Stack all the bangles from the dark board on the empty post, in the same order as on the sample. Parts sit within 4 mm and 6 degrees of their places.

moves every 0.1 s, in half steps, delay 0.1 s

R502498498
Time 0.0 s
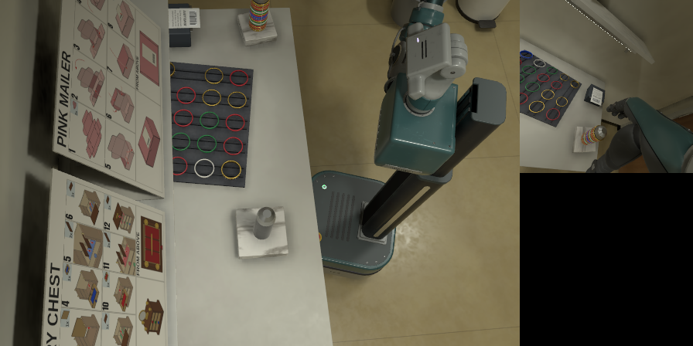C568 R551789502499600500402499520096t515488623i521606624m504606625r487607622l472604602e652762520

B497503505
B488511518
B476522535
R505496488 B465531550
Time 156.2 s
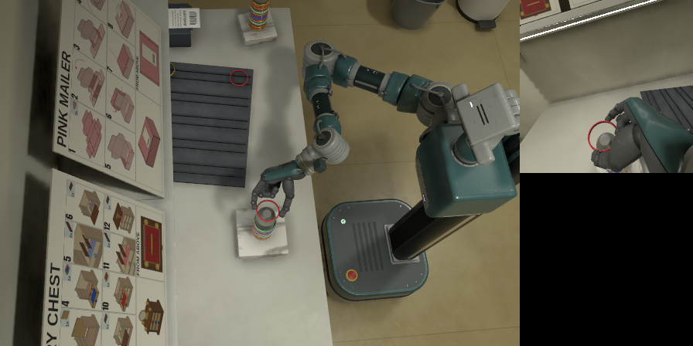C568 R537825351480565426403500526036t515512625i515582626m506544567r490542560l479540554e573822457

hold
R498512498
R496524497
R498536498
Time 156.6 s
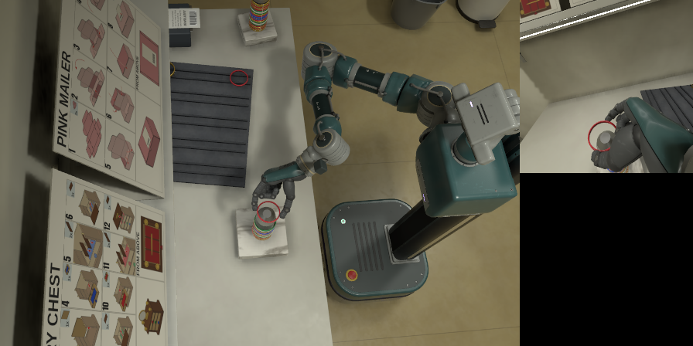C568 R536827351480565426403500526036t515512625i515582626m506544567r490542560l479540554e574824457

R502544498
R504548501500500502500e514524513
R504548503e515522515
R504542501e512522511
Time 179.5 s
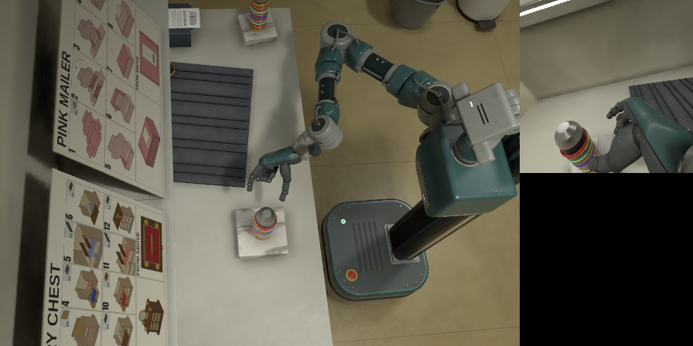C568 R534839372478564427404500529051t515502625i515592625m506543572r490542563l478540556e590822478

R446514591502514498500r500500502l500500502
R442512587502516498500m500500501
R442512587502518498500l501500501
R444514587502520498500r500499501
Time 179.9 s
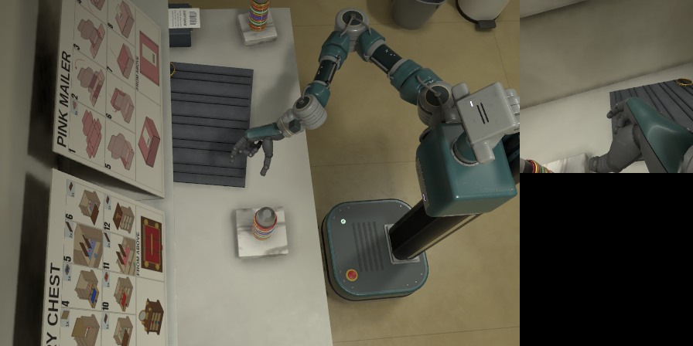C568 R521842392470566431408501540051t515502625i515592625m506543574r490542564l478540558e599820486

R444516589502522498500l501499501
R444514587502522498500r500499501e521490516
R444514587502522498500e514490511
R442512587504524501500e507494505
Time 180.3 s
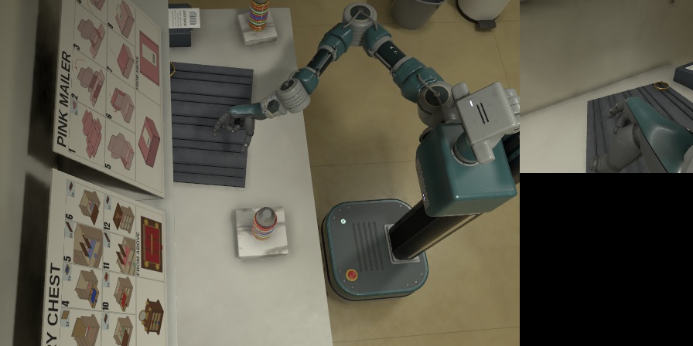C568 R508845411461567437416502554051t515502625i515592625m506543574r490540566l479539559e603819489

R442514587504524499500
R444512587502524498500
R445514585502524498500
R444514587502524498500
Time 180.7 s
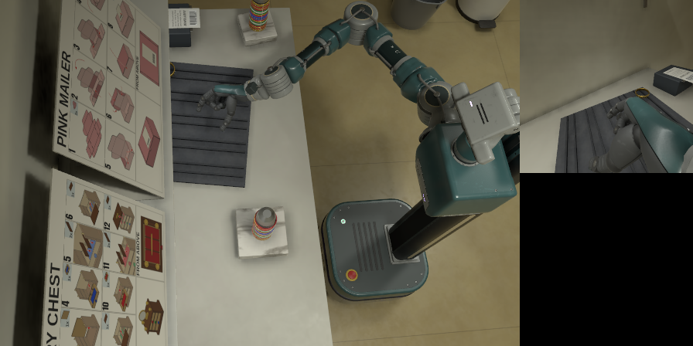C568 R493849433450569447428501569051t515502625i515592625m506543574r490540566l479539559e603819489

R442514587502524498500
R444512587504524499500
R445512585504522499500e478498486
R443512585502520500500
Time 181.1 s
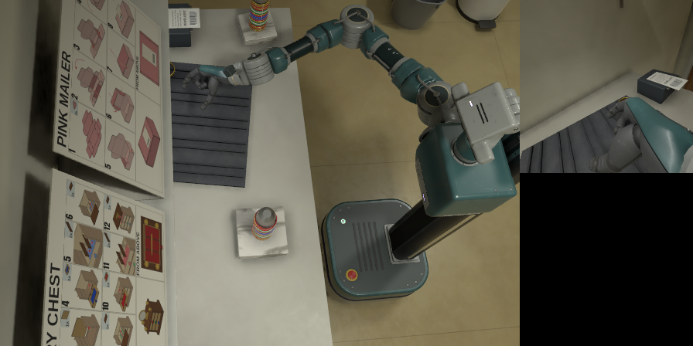C568 R482852450444570456439501579051t515502625i515592625m506543574r490540566l479539559e600820487

R443512585502520500500
R442514587502520498500
R443514585502518498500
R448522578502514500500
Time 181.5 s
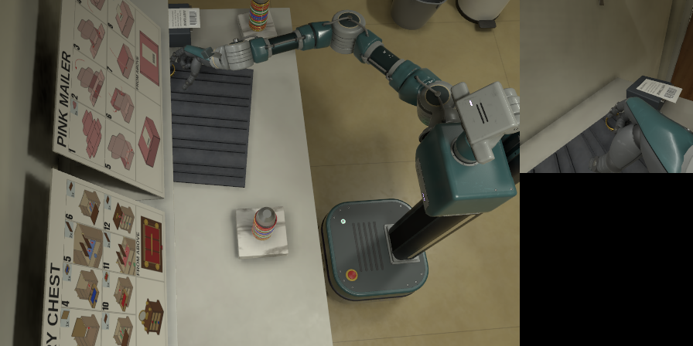C568 R469855470440571464450501587051t515502625i515592625m506543574r490540566l479539559e592821481

R456530569502512500500
R470542549502510500500
R482548527
R494544509e484512479
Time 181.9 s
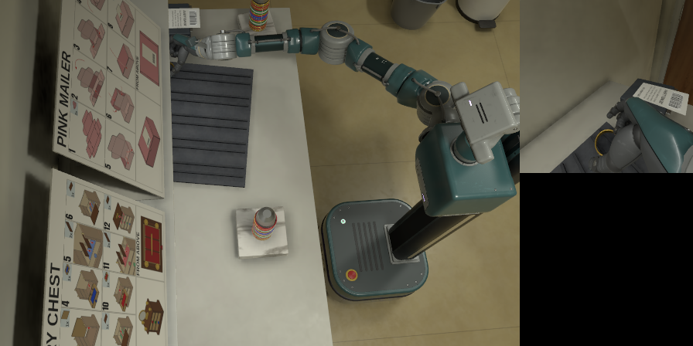C568 R461864482438572469456500590051t515502625i515592625m506543574r490540566l479539559e586824474

R500530502
R502512498
hold
hold
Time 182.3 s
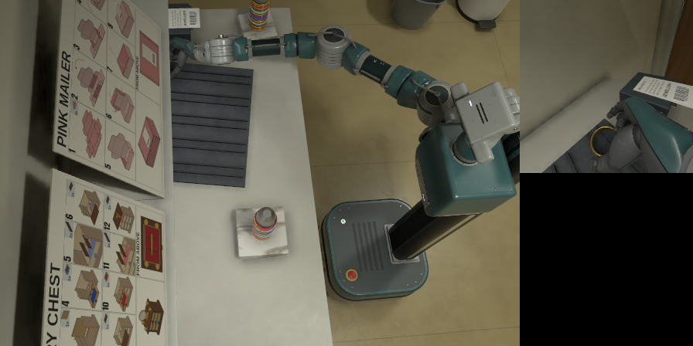C568 R460868482437572469456500590051t515502625i515592625m506543574r490540566l479539559e585825473

hold
hold
hold
R505496497
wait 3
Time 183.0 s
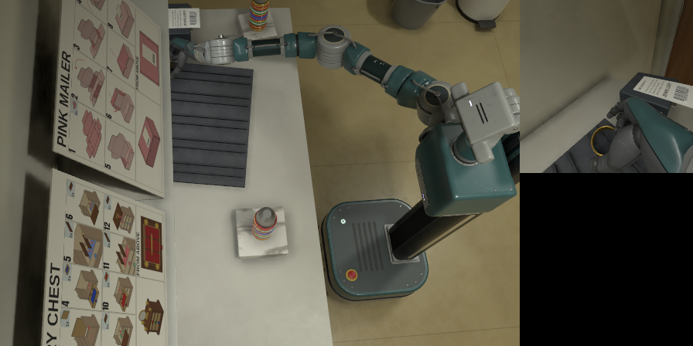C568 R461868482437572469456500590051t515502625i515592625m506543574r490540566l479539559e585825473

R502514498t500504499i501494500
R504528501500500498500t500509499i501489500
R504530501t500510500i500494500
R504520501t500505500i500495500
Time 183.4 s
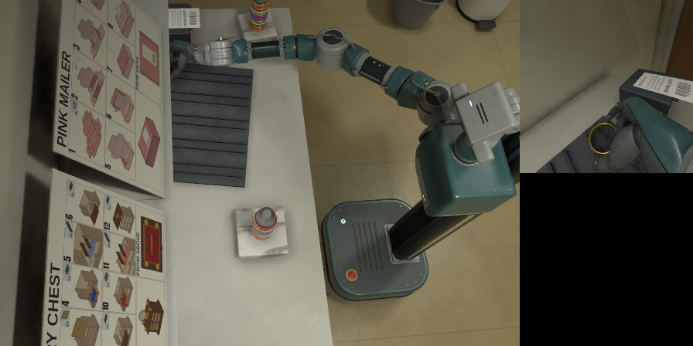C568 R461873482438572469456500590039t515509624i515584625m506543574r490540566l479539559e584827471

R504510499i500497500
Rt500505500i500492500m500500498r500500498l500500499
Rt500506500m500500497r500500497l501500497
Rt500507500m500500497
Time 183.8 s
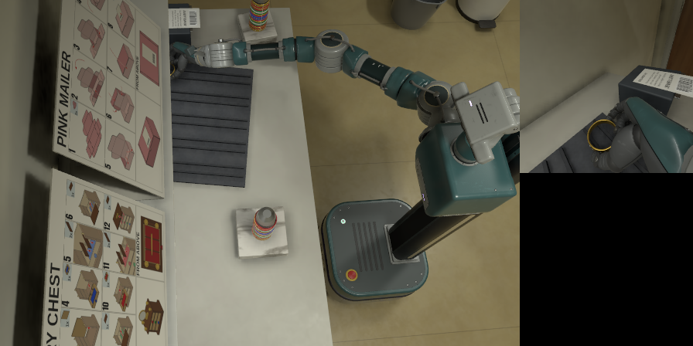C568 R461874483438572469456500590036t515511624i515581625m506543572r490540564l479539558e584827471

Rt500507500i500494500m500500497r500500497l501500497
Rm500500497r500500497
Rm500500497l500500498
Rm500500497r500501498l500501498
R503496496
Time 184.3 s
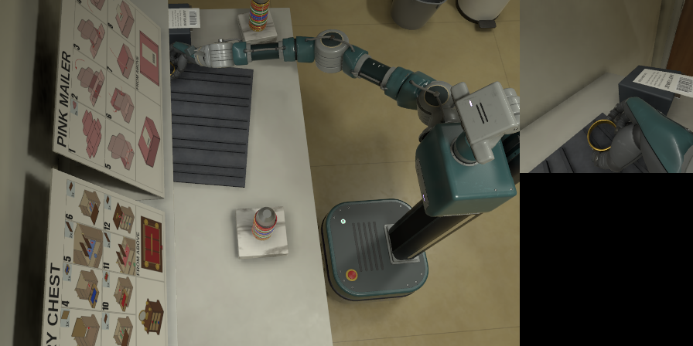C568 R461874483438572469456500590036t515511625i515581626m506543568r490540560l479540554e584827471

R503484496
R503468494m500501499r500501498l500501499
R509448487
R515434474
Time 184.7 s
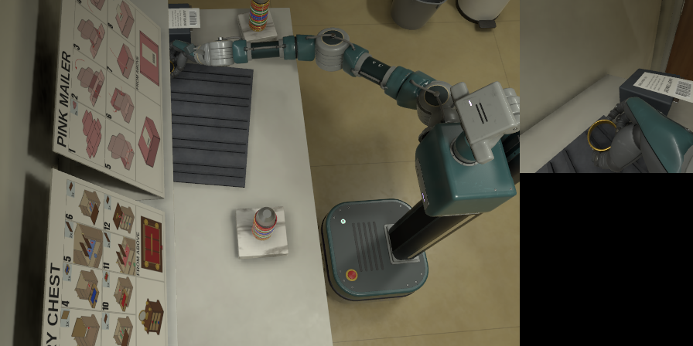C568 R461867481438572469456500590036t515511625i515582626m506544566r490542558l478541553e585825473

R524430450
R533436427e516480523
R538448412e515484519
R541460404e510490512
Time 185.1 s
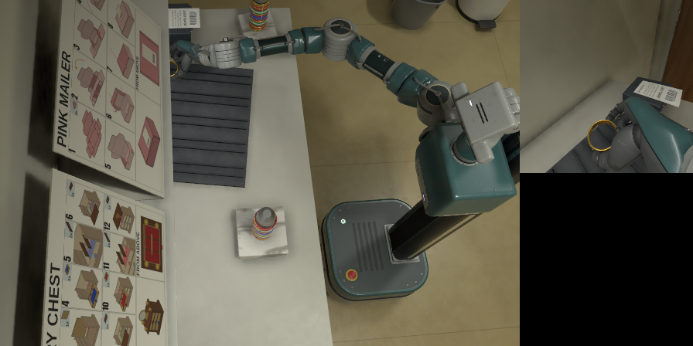C568 R467856468438572469456500590036t515511625i515582626m506544566r490542558l478541553e589821478

R544466401500498500500e507494507
R544468401500496500500e502496502
R543468402500490502500e502496502
R541466402500486502500e500498500
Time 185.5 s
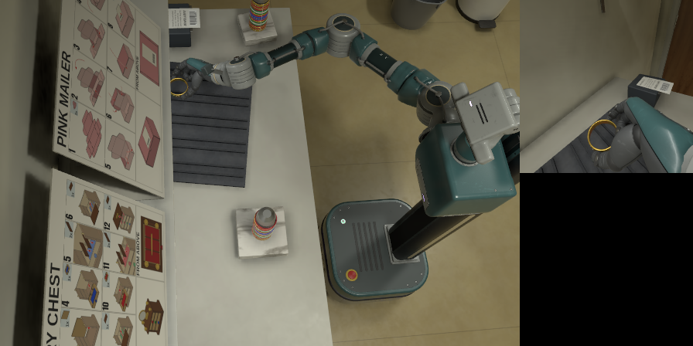C568 R477848445439572467452499588036t515511625i515582626m506544566r490542558l478541553e591820480

R543466402498482502500e498494500
R541468402498480502500
R541468404498478502500
R541468402498476502500
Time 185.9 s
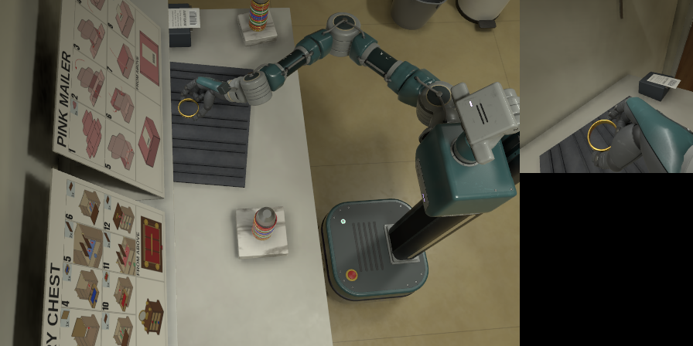C568 R485842426443571458441500581036t515511625i515582626m506544566r490542558l478541553e590819479

R543466404498476502500e489490492
R541466404498474502500
R541466404496474501500
R541468404496474501500
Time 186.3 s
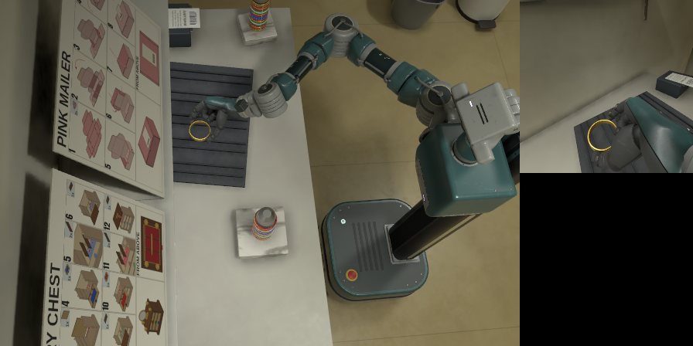C568 R494835406450569447428501569036t515511625i515582626m506544566r490542558l478541553e587818477

R541468404498472502500
R543468404498472502500e479490480
R547468405498474502500e478488477
R549470406497474504500e478494475
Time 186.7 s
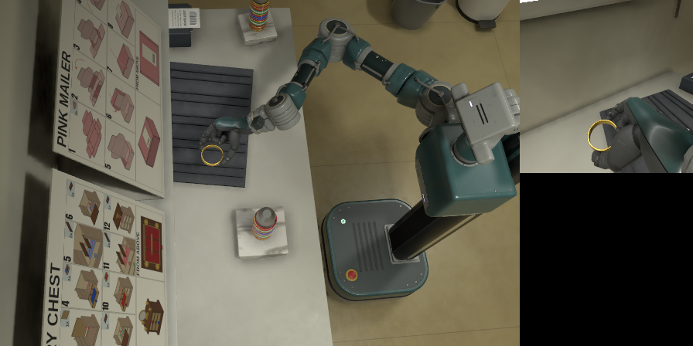C568 R503828385461567437416501553036t515511625i515582626m506544566r490542558l478541553e582816472

R555474407497476504500e478494475
R560474412498476502500e479496473
R567478417498478502500e481498474
R572482422498480502500
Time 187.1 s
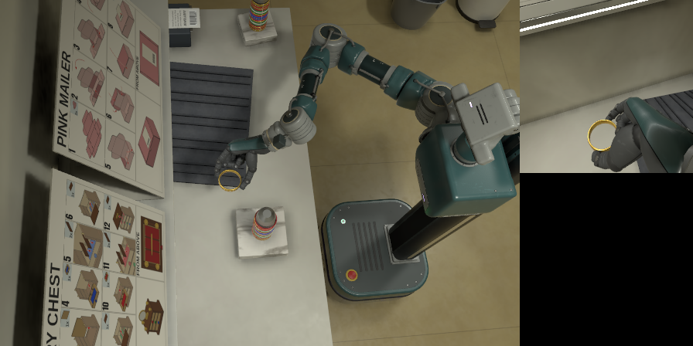C568 R516823366471566430407500538036t515511625i515582626m506544566r490542558l478541553e577815466

R577488431498482502500
R577492442498486502500
R568498454498490502500
R556504466500492500500e491500484
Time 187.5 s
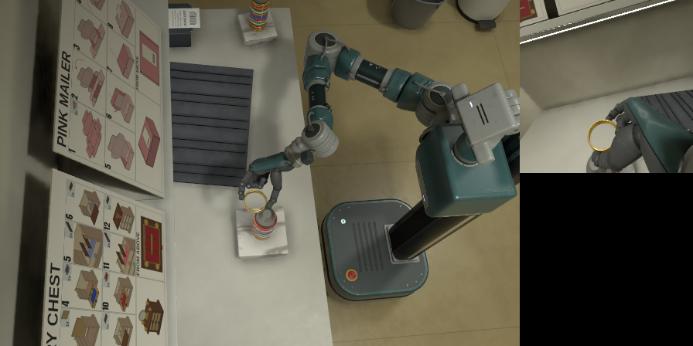C568 R533822353478564426404499527036t515511625i515582626m506544566r490542558l478541553e574816460

R537512479e495502493
R521516486e498510498
R511512494e502510502
R505504497e501500504
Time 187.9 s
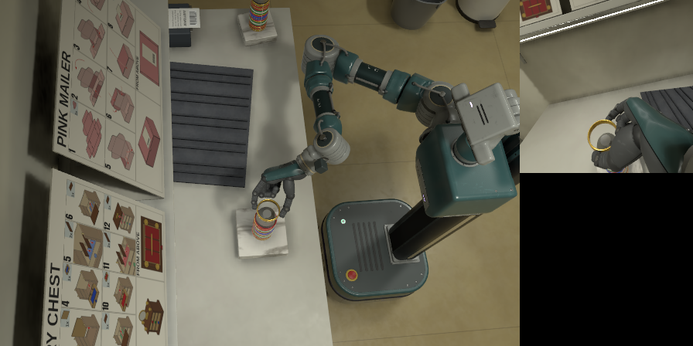C568 R537824351480565426403500526036t515511625i515582626m506544566r490542558l478541553e573817458

Re501500504
hold
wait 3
R502500498
R502502498
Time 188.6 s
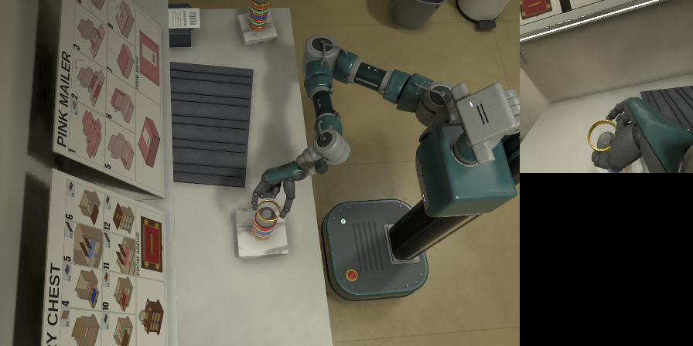C568 R537825351480565426403500526036t515511625i515581626m506544566r490542558l478541553e573817458

hold
hold
hold
R500510498
R498524498
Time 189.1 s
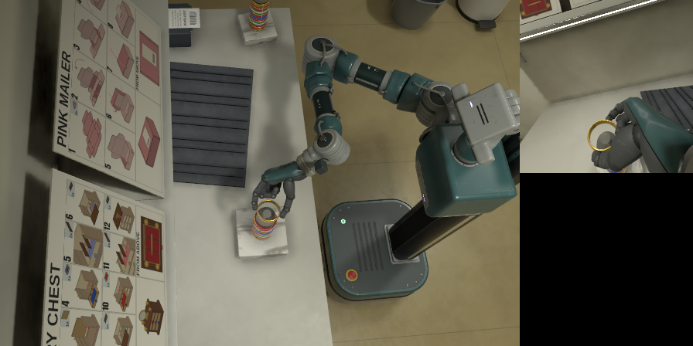C568 R536826351480565426403500526036t515511625i515581626m506544566r490542558l478541553e573818459

R500538498
R502542498
R504542499498500500500
R504536501e510518510
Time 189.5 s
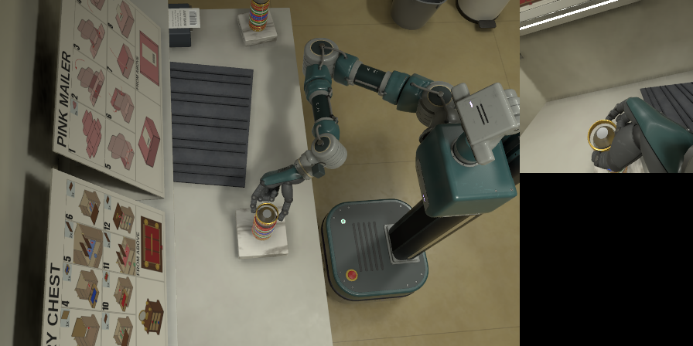C568 R536834351480564426404500526036t515511625i515582626m506544566r490542558l478541553e575823459

R504526501
R502518500
hold
hold
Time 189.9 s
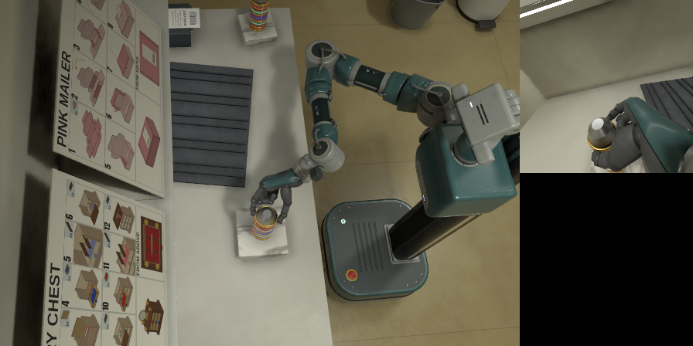C568 R536839351480564426403500526036t515512625i515582626m506544566r490542558l478541553e576825460

hold
hold
hold
hold
hold
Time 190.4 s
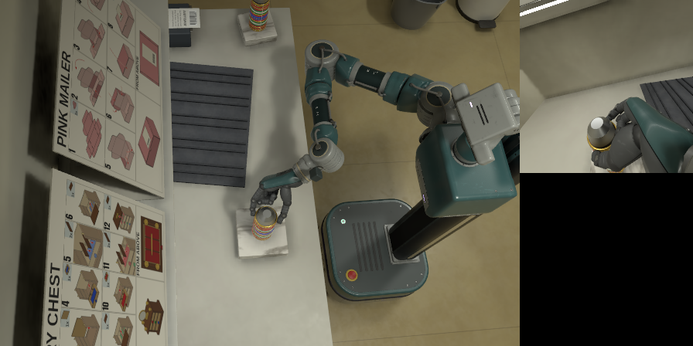C568 R536838351480564426404500526036t515512625i515582626m506544566r490542558l478541553e576825460

R504498503t500503500i501496500
Rt500501500i500500501
R505500505t500499500i500501500
R505500507t500498500i500502500
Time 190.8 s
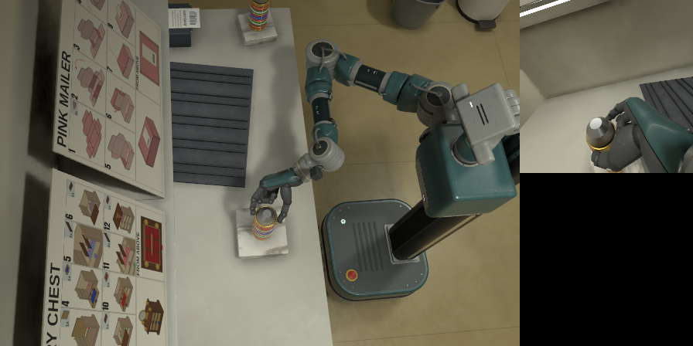C568 R537839352480564426404500526038t515511625i515583626m506544566r490542558l478541553e576825461

R507496516t500497500i500502499
R511494527t500497500i500503500
R516486546t500492500i500508500m500499503r500500502l500499502
R519474561m500499505l500498503e541474561
